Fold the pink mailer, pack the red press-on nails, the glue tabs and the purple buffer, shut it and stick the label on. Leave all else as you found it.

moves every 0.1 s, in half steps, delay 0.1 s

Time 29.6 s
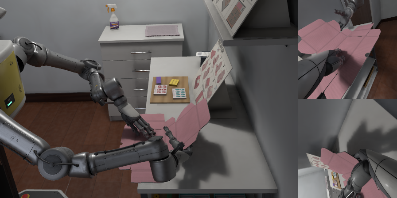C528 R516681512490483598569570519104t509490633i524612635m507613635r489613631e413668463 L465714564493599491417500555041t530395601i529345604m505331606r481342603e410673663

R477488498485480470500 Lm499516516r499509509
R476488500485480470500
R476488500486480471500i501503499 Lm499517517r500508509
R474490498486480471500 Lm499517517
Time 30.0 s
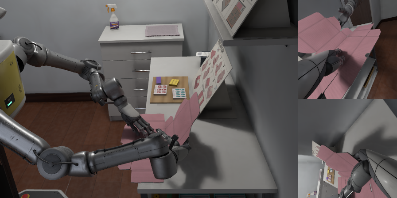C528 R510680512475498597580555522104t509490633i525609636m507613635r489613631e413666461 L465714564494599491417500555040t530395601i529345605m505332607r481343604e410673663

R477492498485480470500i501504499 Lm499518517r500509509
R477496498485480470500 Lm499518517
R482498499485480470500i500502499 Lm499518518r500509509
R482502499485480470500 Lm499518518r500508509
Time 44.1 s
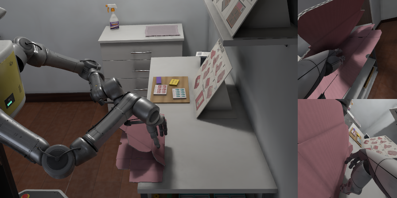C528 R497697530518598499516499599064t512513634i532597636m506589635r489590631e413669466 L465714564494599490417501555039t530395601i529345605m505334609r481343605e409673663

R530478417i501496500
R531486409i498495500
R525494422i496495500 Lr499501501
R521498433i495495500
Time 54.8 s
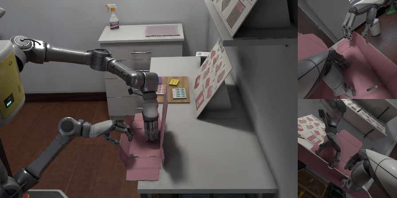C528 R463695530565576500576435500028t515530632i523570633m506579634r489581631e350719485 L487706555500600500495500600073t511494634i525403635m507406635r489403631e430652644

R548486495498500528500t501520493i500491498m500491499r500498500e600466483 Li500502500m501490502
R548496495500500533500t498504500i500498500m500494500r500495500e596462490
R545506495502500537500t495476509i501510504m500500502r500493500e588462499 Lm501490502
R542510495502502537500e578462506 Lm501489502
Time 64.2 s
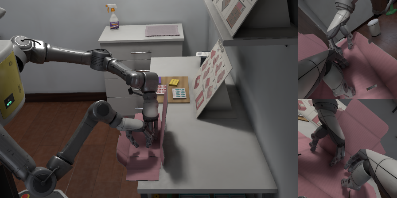C528 R480700529523597500597477500030t515528634i525574636m506574635r489574631e387703480 L487706555500600499495501600073t511493634i525404635m506404635r489403631e430652645

R467478500500500473500t500499500i500501500m500501500r500501500
R463484502500500467500t500498500i500502500m500502500r500502500
R462490503499500466500t500499500i500501500m500501500
R462494503499500466500t500497500i500503500m500503500r500503500
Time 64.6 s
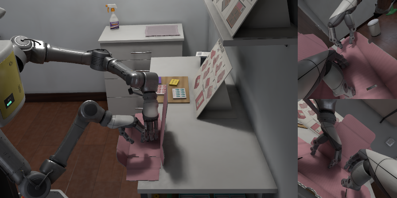C528 R474694529539592500592461500031t515527634i525575636m506575635r489575631e380707478 L487706555501600499495501600073t511493634i525404635m506404635r489403631e430652645

R462498503499500466500t500499500i500501500m500501500r500501500 Lt499506500
R459506503500500470500t499496500i500504500m500504500r500504500e430524482
R461512505500500476500t499496500i500504500m500504500r500504500
R475512504
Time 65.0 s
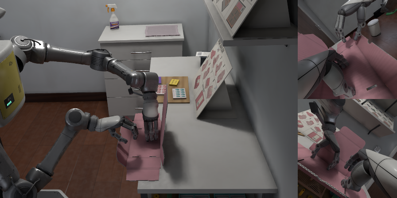C528 R467693530559580499580441500036t514525634i525577636m506577635r489578631e366712474 L487706555500600499495501600073t511493634i525404635m506404635r489403631e430652644

hold
R500502500
R501502499t500499500
hold
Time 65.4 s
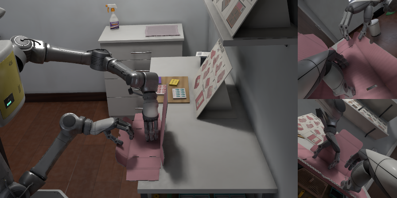C528 R463694530564577500577436500043t514522634i525581636m506580635r489581632e361714474 L487706555500600499495501600073t511493634i525404635m506404635r489403631e430652644

hold
Lt499507499
R503502500
Lm500486502
hold
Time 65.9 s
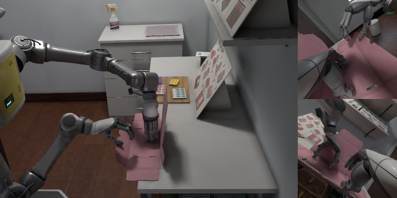C528 R464694530564577500577436500043t514521634i525581636m506581635r489581631e361714474 L487706555501600499496501600074t511494633i525404635m506404635r489403631e430652644

Rt500499500 Lt499506500
hold
R497490500 Lt499505500
R494470500
R484456499
R472458501
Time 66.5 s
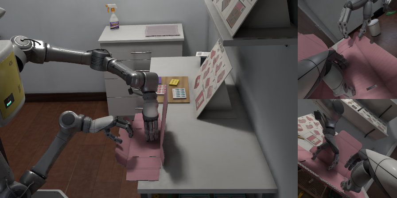C528 R463690530564577500577436500044t514521634i525581636m506581635r489581631e362714474 L487706555501600499496501600073t511493634i525404635m506404635r489403631e430652644

R470474503
R485488502 Lm501486502
R497498500500500500500
hold
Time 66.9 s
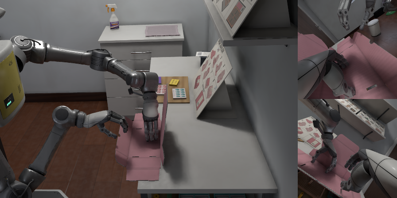C528 R458685531564577500577436500044t514521634i525581636m506581635r489581631e362714475 L487706556501600499495501600073t511493634i525404635m506404635r489403631e430652644

hold
R482518502500500494500t500497500i500503500m500503500r500503500e473506488
R465538503500500492500t499496500i500504500m500504500r500504500
R470556503500500489500m500504500 Lm500486502
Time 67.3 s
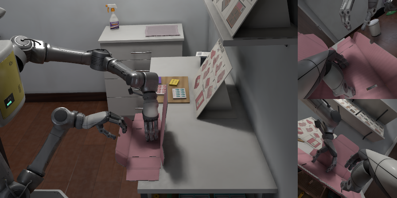C528 R456688531566575500575434500046t513519634i525582636m507582636r489583631e360714475 L487706556500600499495501600073t511493634i525404635m507404635r489403631e430652645

R494564500500500489500
R523560499500500489500 Lt499506499
R542544495t500503500i500498500m500498500r500498500e501496490
R549508494502500504500t500505500m500499500r500497500e541490494
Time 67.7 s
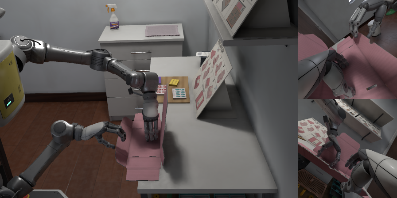C528 R456699531571570499570429500052t513517634i525584636m507585636r489585631e349717472 L487706556501600499495501600074t511494633i525404635m507404635r489403631e430653645

R546476494501500514500t501513498i500493499m500496499r500495500
R541468497501498520500t500502500i500497500m500497500r500498500 Lt499505500
R538474497501500520500t500499500i500496500m500495500r500496500 Lt499504500
R537482496501500523500i500498500m500496500r500497500
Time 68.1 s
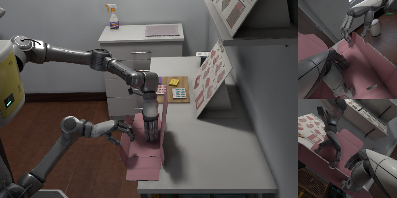C528 R465696530564577500577436500044t514520634i525579635m506581635r489581632e359714473 L487706556501600498495502600074t511494633i525404635m507404635r489403631e429653645

R537490496501500525500t501510499i500496500m500499500r500495500 Lt499503500
R538498494500500527500t502526495i499490498m500497499
R537502496500500530500t503532493i499488497m500495498 Lt500503500
R537506496500500533500t502522496i499494499m500497499e566468511
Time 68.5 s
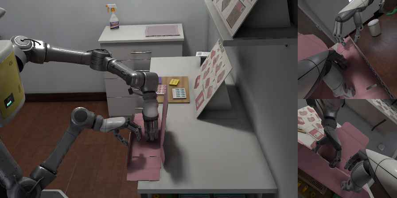C528 R472695530549587500587451500034t514525634i524571634m506577635r489576632e372710475 L487706556501600498495502600073t512493633i525404635m506403635r489403631e429653645

R532508497501500531500t500510498i500498500m500497500r500497500e560468512 Lt500503500
R522508496501500520500t498497501i501504501m500500501r500495500
Rt498495502i501504501
Rt498490503i501506502m500500501r500501500 Lt500502500m501488501
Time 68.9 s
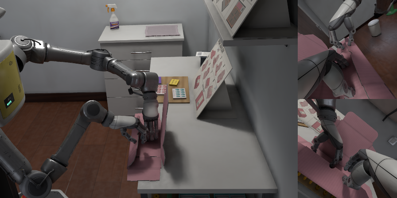C528 R476697530533594500594467500020t516535632i524569634m506574634r489572632e383705478 L487706556501600498495502600073t512493633i525404635m506403635r489403631e429653645

Rt498490503
Rt499492502 Lt500502501
hold
hold
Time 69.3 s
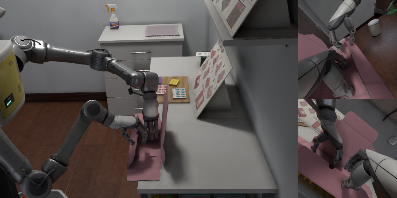C528 R476696530533594500594467500033t514524635i525574636m506574635r489574632e383705478 L487706556501600499495501600073t512492633i525404635m506402635r489403631e430652645

Lm502489502
Rt500501500
R510508498499500507500t500502499 Lt499503500m502490502
R520514496499498518500 Lt499504500
R522522496499498518500t501503499
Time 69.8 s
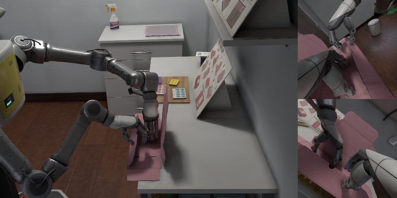C528 R477697530531595500595469500034t514524635i525574636m506574635r489574632e384704478 L487706556501600499495501600073t512492634i525404635m506403635r489403631e430652645

R520530496t501504499
R511528497500500503500t501505499 Lt499504500m502490502
R508524497t501506500 Lt499505500
Rt501506500 Lm502491502
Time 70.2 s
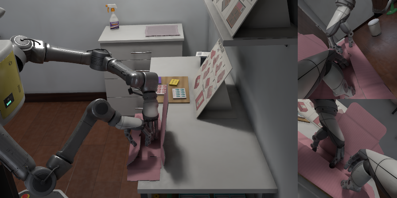C528 R479699529522597500597478501034t514524634i525574636m506574635r489574632e388702480 L487706556501600499495501600073t512492634i525404635m506403635r489403631e430652644

Rt501507500
Rt501508500 Lm502491502
Rt502509500 Lt499506500
Rt502510499
